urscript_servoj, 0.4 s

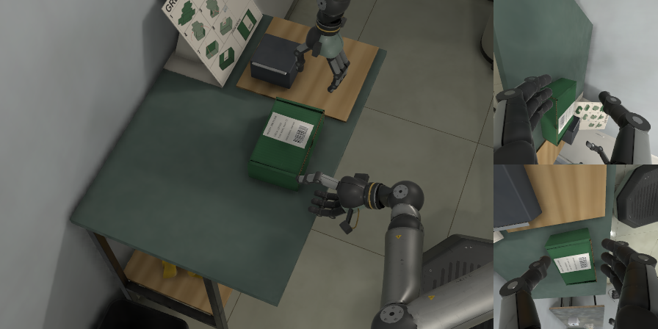R joints 113 41 -114 88 -70 21 -25, 613 -239 979, 9 18 -98, -96 28 -3, 80, tips 0 -49 145, 23 48 147, 0 48 147, -23 48 147. L joints 83 40 -120 129 29 -78 -99, 572 79 948, 90 -12 -41, 41 -5 91, 74, tips 0 47 145, 23 -45 147, 0 -45 147, -23 -45 146. Torso joints 696. Base. Camera 474 838 2371, 16 -48 -86, -97 -23 -5
servoj([1.9760, 0.7123, -1.9980, 1.5318, -1.2216, 0.3720, -0.4419]) # right
rq_move(94) # right
set_thumb([0.000, -0.049, 0.145]) # right
set_index([0.023, 0.048, 0.147]) # right
set_middle([0.000, 0.048, 0.147]) # right
set_ring([-0.023, 0.048, 0.147]) # right
servoj([1.4466, 0.7033, -2.0974, 2.2579, 0.5029, -1.3673, -1.7331]) # left
rq_move(105) # left
set_thumb([0.000, 0.047, 0.145]) # left
set_index([0.023, -0.045, 0.147]) # left
set_middle([0.000, -0.045, 0.147]) # left
set_ring([-0.023, -0.045, 0.146]) # left
set_torso([0.696])
set_base([0.000, 0.000, 0.0000])

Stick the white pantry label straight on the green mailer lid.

servoj([1.9947, 0.7816, -1.9974, 1.5375, -1.2335, 0.4100, -0.4792]) # right
rq_move(93) # right
set_middle([0.000, 0.049, 0.147]) # right
servoj([1.4459, 0.6995, -2.0972, 2.2557, 0.5035, -1.3709, -1.7318]) # left
rq_move(104) # left
set_index([0.023, -0.046, 0.147]) # left
set_middle([0.000, -0.046, 0.147]) # left
set_ring([-0.023, -0.046, 0.146]) # left
set_base([0.000, 0.000, -0.0001])
